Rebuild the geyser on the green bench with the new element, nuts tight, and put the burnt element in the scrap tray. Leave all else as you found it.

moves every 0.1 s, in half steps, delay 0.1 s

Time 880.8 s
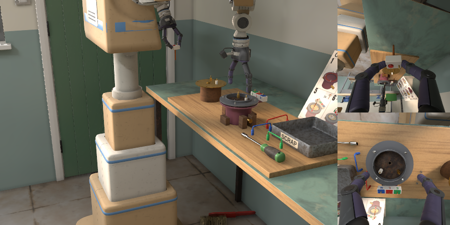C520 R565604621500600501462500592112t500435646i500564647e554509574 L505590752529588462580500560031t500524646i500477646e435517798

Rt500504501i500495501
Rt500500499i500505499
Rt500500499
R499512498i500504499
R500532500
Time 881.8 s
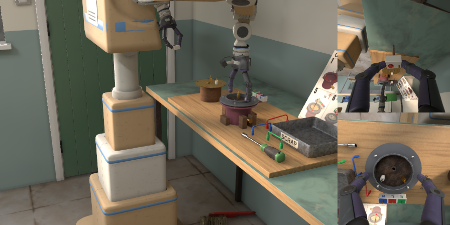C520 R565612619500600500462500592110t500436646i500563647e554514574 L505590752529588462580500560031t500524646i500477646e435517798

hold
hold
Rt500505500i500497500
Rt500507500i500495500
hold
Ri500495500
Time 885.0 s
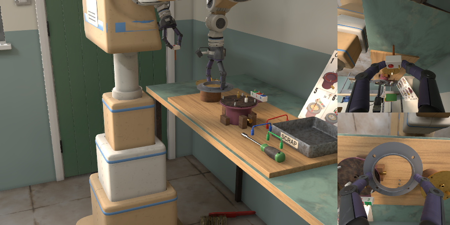C520 R543607643501600500463501593095t500442646i500554647e558513597 L505590752529588462580500560031t500524646i500477646e435518798

R460544538
R484564514
R497578499
R500580496
R500568496
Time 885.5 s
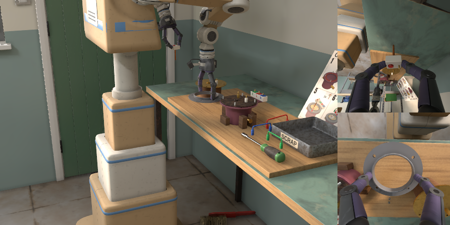C520 R536623650499600499464500593095t500442646i500554647e556524609 L505590752529588462580500560031t500524646i500477646e436518798

R500554496
R498536496
R498524496
R498512496
R499504498
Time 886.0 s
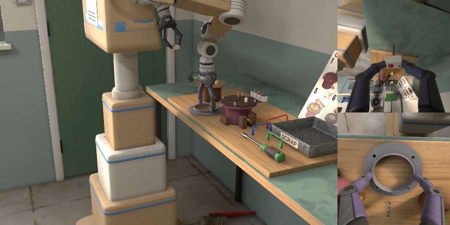C520 R536634650500600500464500593095t500442646i500554647e554533610 L505590752529588462580500560031t500524646i500477646e435518798

R499498498
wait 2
R499498498499500498500
Rt500512501i500483500
Rt500502500i500497500
Rt500498500i500502500
Rt500496500i500503500
Rt500493500i500508500
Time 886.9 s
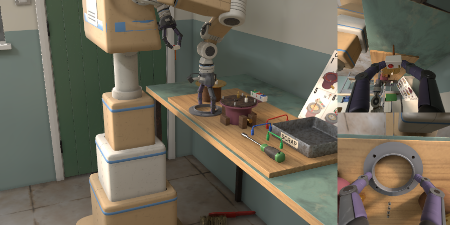C520 R537635650500600500464500593098t500441646i500556646e553534610 L505590752529588462580500560031t500524646i500477646e435518798

Ri500508500
Rt500498500i500507500
Rt500501500i500502500
hold
Rt500501500i500499500
R498488496
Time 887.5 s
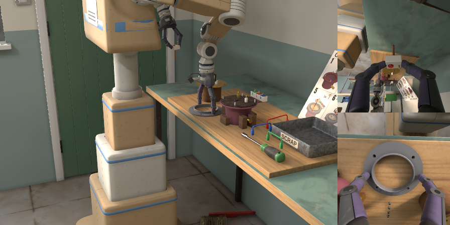C520 R537635650500600500464501593112t500435646i500564646e553534610 L505590752529588462580500560031t500524646i500477646e435518798

R498460496e507472501
R499432498e514448496
R499414498
R500410496t500509500i500490500
R506406489500498500500t500512500i500488500
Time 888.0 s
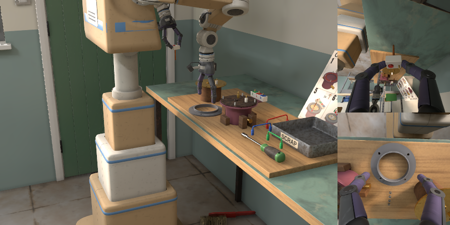C520 R536621650501600500464500593111t500436646i500564646e555525609 L505590752529588461580500560031t500524646i500477646e435518798

R523420472498490501500i500488500
R552446441498478501500t500506500i500488500
R576474415498468501500t500504500i500488500
R586486399500464500500t500504500i500488500e496476390
R588488399500464500500t500506500i500488500e489474398
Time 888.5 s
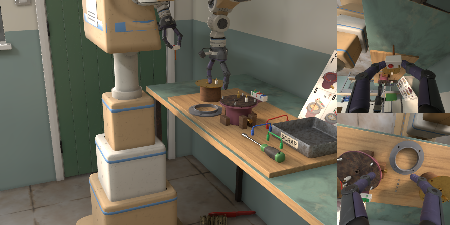C520 R548607638501600500448500586078t500449646i500544646e558513595 L505590752529588461580500560031t500524646i500477646e436518798

R589488400500464500500t500508500i500488500
R582488410498464501500t500509500i500488500
R565490426497470499500t500508500i500488500
R545494449499480498500t500511500i500488500
R523496472499490498500t500512500i500489500
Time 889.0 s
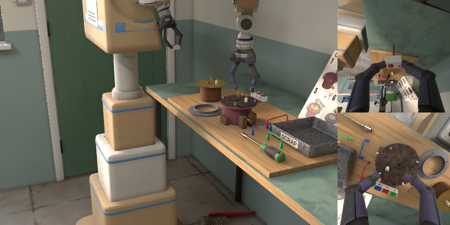C520 R568605616500600500426500567049t500461646i500527647e554508573 L505590752529588462580500560031t500524646i500477646e435518798

Rt500512500i500495500
Rt500512500i500496500
Rt500503500
Rt500504498i500489497
Rt500502499i500497499
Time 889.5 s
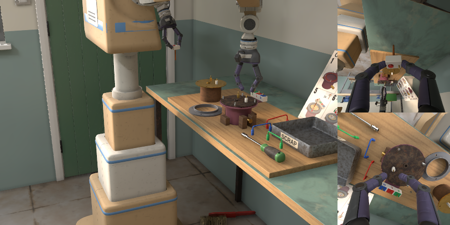C520 R570605614500600500424501566026t500476646i500519647e553508570 L505590752529588462580500560031t500524646i500477646e435518798

Rt500509498i500491497
Rt500502501i500504501
Rt500502501
Rt500501500i500499500
Rt500501500i500503501
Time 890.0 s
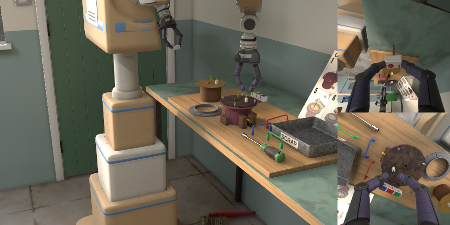C520 R570605614500600500425501566018t500481646i500516646e553508570 L505590752529588462580500560031t500524646i500477646e435518798

Rt500500501
R498510496
R498532496
R497540497500502500500
R497536497
R497526499
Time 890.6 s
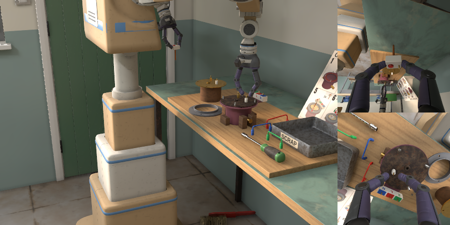C520 R570610614500600499425501566019t500481646i500517646e554511571 L505590752529588462580500560031t500524646i500477646e435518798

R497520499502500499500
R497514499
hold
hold
Rt500501500i500499500
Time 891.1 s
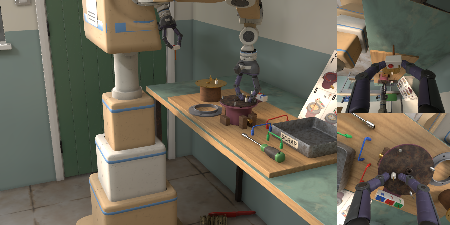C520 R570615614501600500425500566019t500482646i500517646e554514572 L505590752529588462580500560031t500524646i500477646e435518798

Rt500505500i500496500
hold
Rt500505500i500496500
Rt500505500i500496500
Rt500505500i500496500
Rt500503500i500496500
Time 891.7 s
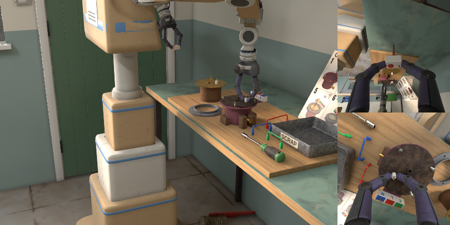C520 R571615614501600500425501566008t500488647i500513647e554514572 L505590752529588462580500560031t500524646i500477646e435518798

Rt500506498i500492497
Rt500515492i500479489
Rt500524487i500468480
Rt500525486i500466479
Ri500466479
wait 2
R497498497501500502500
R497498497504500505500
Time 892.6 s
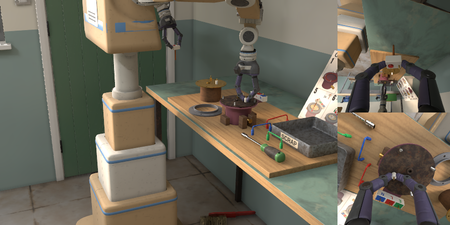C520 R570615614501600500425500566004t500490645i500510646e554514572 L505590752529588462580500560031t500524646i500477646e435518798

R499496498505500506500
R499494498508500507500t500521489i500469482
R499494498508500507500t500520489i500471483
R499492498508500507500t500516492i500475487
R497490499508500507500t500519491i500472484
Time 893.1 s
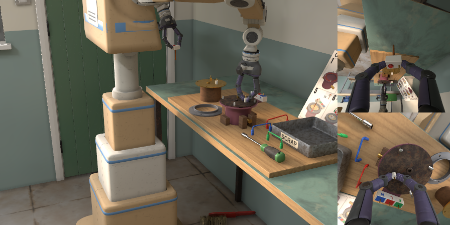C520 R570615613495600505425493566004t500490645i500511646e553515570 L505590752529588462580500560031t500524646i500477646e435518798

R497486499505500506500t500521489i500468481
R497482499t500523487i500465477
R497476499
R497468499
R497452499e498470496
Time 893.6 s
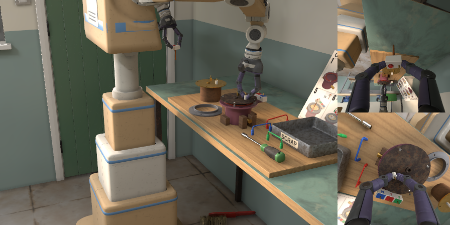C520 R571611613491599508426488566004t500491645i500511646e552514568 L506590752529588462580500560031t500524646i500477646e435518798

R497438499
R498430501
R499430498501502502500
R505438487501510502500
R516454473501522502500
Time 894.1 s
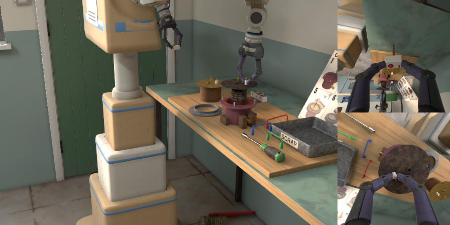C520 R571596613491599508426488567003t500491645i500511646e551506566 L505590752529588462580500560031t500524646i500477646e435518798

R528476456501538502500
R539492445500548500500t500521489
R540500438500552500500
R542500437500556500500
R542500437500556500500
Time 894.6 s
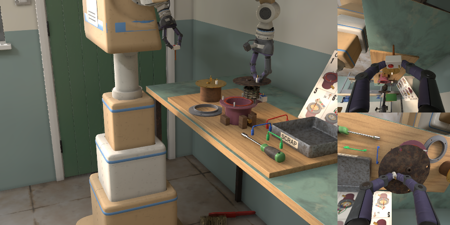C520 R579593601495599511456487589003t500491645i500511646e547505559 L506590752529588462580500560031t500524646i500477646e435518798

R543500439500556500500
R543500439500556500500e495500494
R542500442499554498500i500464476
R543498439499554498500
R541498440499554498500
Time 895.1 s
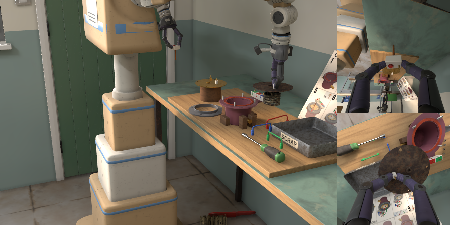C520 R591594585500599512503488599003t500491645i500511646e545507555 L506590752529588462580500560031t500524646i500477646e435518798

R541500440500556500500
R542500442499554498500
R540500442501554497500
R540502442501554497500
R533512452499548498500
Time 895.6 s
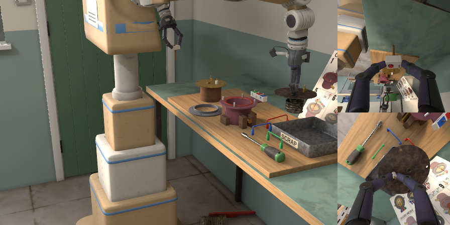C520 R603595570506599511550487586003t500491645i500511646e546509556 L506590752529588462580500560031t500524646i500477646e435518798

R528526461499540498500
R516542477499524498500
R508546488
R498530496
R496508500
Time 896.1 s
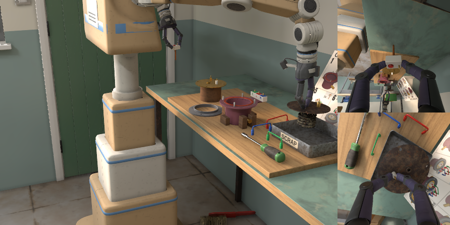C520 R609605562508599509569488572003t500491645i500511646e550517563 L506590751529588462580500560031t500524646i500477646e435518798

hold
R496494502
hold
hold
hold
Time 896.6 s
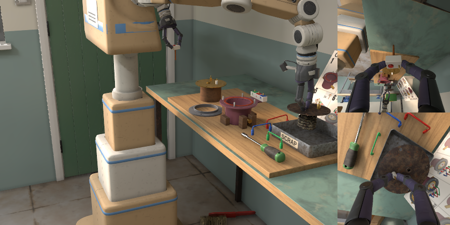C520 R609606562509599509568487572003t500491645i500511646e550518563 L506590752529588462580500560031t500524646i500477646e435518798

hold
R495494502t500520490i500463475
hold
R495494502
hold
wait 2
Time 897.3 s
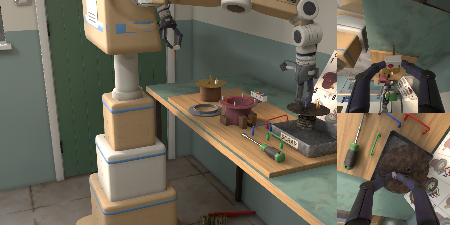C520 R608606563509599509568487572003t500491645i500511646e550518563 L506590751529588462580500560031t500524646i500477646e435518798

R495506498504498498500
R493520494507496497500
R496532495505496498500
R495536498
R496530502
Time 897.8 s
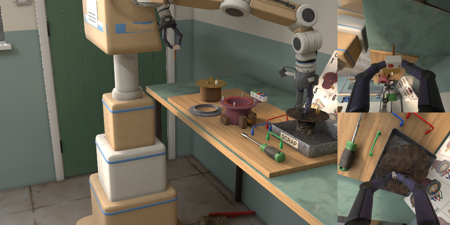C520 R608611562509599512567485573003t500491645i500511646e550521563 L505590751529588462580500560031t500524646i500477646e435518798

R496524502
R497516503
R496510500
R496504500
hold
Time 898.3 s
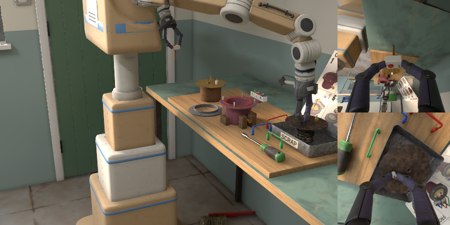C520 R608618562509599512567485573003t500491645i500511646e551526566 L506590752529588462580500560031t500524646i500477646e435518798

hold
R496496502t500516492i500471482
Rt500505498i500489496
Rt500499500i500501500
Rt500497500i500503500
Rt500495500i500505500
Rt500493500i500506499
Rt500492501
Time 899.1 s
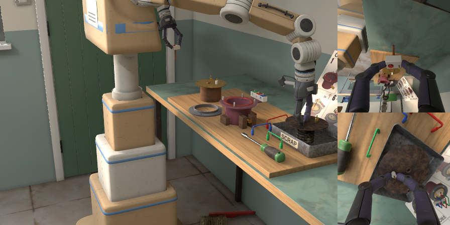C520 R608618562510599512566484573009t500487645i500514647e551526566 L505590752529588462580500560031t500524646i500477646e435518798

Rt500493501i500502500
R496494500t500494501
R496470500t500495501
R494444505500498500500
R483434525498492501500t500501500
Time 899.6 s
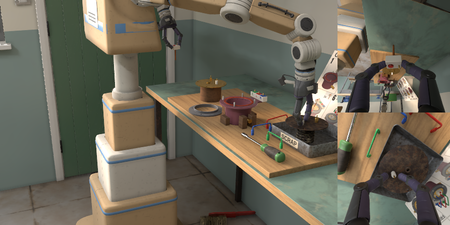C520 R608616562510599512566484573022t500479646i500518647e550525565 L506590752529588462580500560031t500524646i500477646e435518798

R470438551498482501500t500503500e487448466
R457460583498470501500e486458474
R447482605496460502500t500502500e494476492
R441494621495454502500
R443494620496454502500
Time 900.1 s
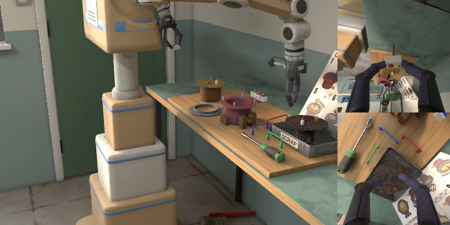C520 R601604577507599511551486585020t500481646i500518647e547514557 L505590751529588462580500560031t500524646i500477646e435518798

R439496622497454503500
R438498620497456503500
R439496622497456503500
R442496623496454502500e532492575
R443496620496454502500
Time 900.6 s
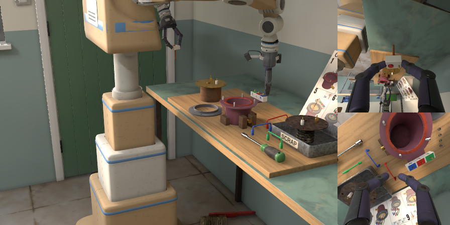C520 R586604608502600509514491599020t500481646i500518647e551513565 L505590752529588462580500560031t500524646i500477646e435518798

R440496624496454502500
R438496620497456499500
R442496619497456499500
R440496619497454499500e508496615
R440496619497454499500e497492624
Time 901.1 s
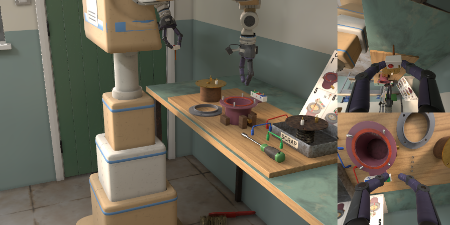C520 R571604639499600505474495596020t500481646i500518647e557512589 L505590752529588462580500560031t500524646i500477646e435517798

R440496619497456497500
R441496621497456497500
R441498617497456497500
R443498612497456499500
R457510583499466498500
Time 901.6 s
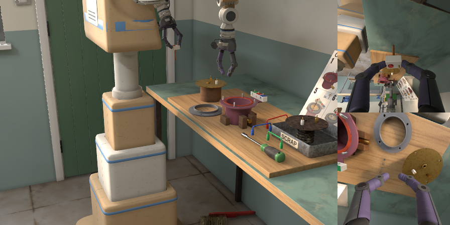C520 R557603670499600501439499579020t500481646i500518647e553511621 L505590752529588462580500560031t500524646i500477646e435517798

R471520553501478497500
R487516524
R496506506
R498500496500500500500
hold
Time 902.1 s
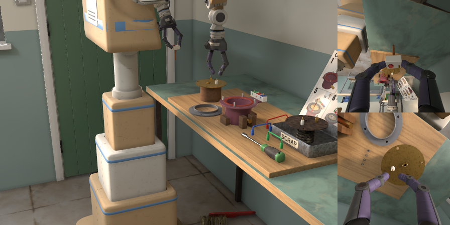C520 R550607684500600500426500567019t500481646i500518647e546514635 L505590752529588462580500560031t500524646i500477646e436517798

hold
hold
hold
hold
R501498493
R502498490
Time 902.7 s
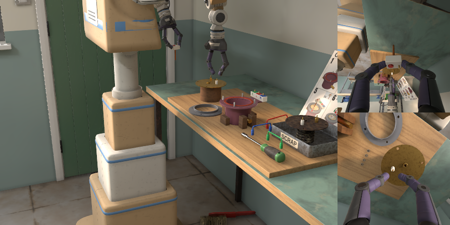C520 R550607684500600500426500567019t500481646i500518647e546514635 L505590752529588462580500560031t500524646i500477646e436517798

hold
R498498496
hold
R497500497
R497516497
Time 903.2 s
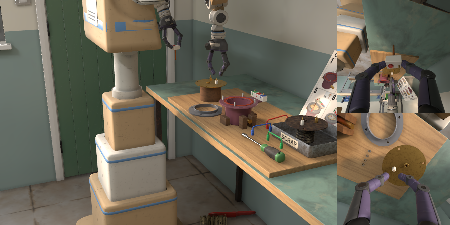C520 R551607683500600500426500567019t500481646i500518647e546514635 L505590752529588462580500560031t500524646i500477646e436517798

R495534498500498500500
R495538498
R497528497
R498522496502500499500
R498518496
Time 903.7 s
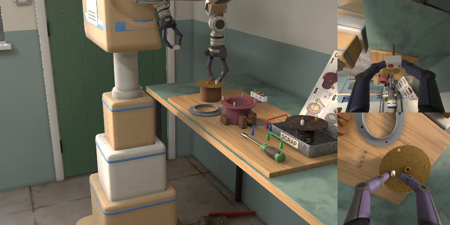C520 R550614683500600499425501566019t500481646i500518647e545519636 L505590752529588462580500560031t500524646i500477646e436517798

R498510496
hold
R498500496i500501500
Rt500505500i500496500
hold
hold
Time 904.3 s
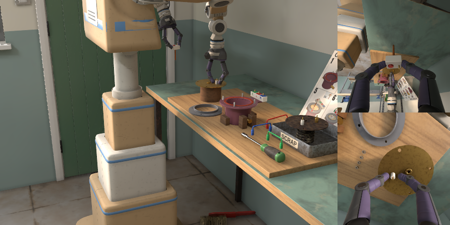C520 R550617683500600500425500566018t500482646i500517646e545521636 L505590752529588462580500560031t500524646i500477646e436517798

Rt500505500i500496500
Ri500496500
Rt500499500i500496500
Rt500499500i500498500
Rt500509496i500488495
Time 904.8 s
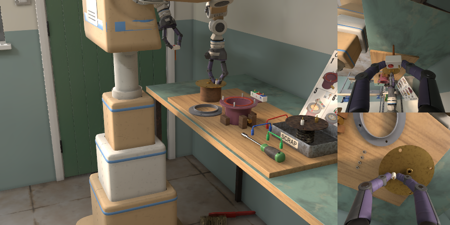C520 R550617683501600500425500566009t500486646i500512647e545520636 L505590752529588462580500560031t500524646i500477646e436517798

Rt500520491i500477487
Rt500527486i500467479
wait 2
R497498497503500503500t500524487
R498496496505500506500
R498494496509500509500
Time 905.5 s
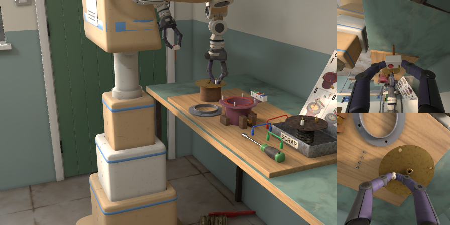C520 R550617683500600501425500566004t500489645i500510646e545521636 L505590752529588462580500560031t500524646i500477646e436517798

R498492496509500509500t500518491i500474486
R498492496509500509500t500514494i500480490
R500492496508500507500t500516492i500476486
R500488496505500506500t500518491i500472483
R498482496t500521489i500469480
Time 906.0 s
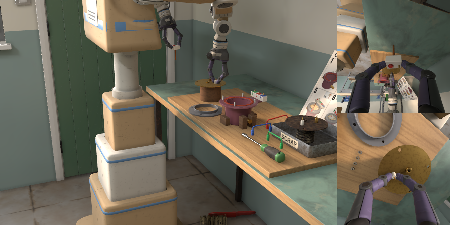C520 R550616683493599507425490566005t500489645i500511646e548521631 L505590752529588462580500560031t500524646i500477646e435517798

R499476498t500523487i500466477
R498468496503500501500
R498454496t500522488e506466495
R498442496
R499432498
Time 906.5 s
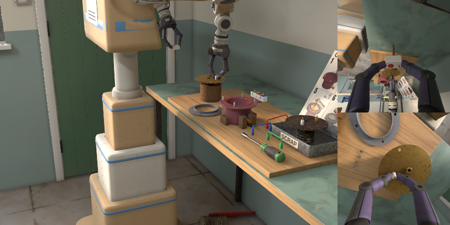C520 R550610683491599509426488566004t500490645i500511646e550517628 L505590752529588461580500560031t500524646i500477646e435517798

R498430496
R499430494
R499438483
R506458455
R513480426
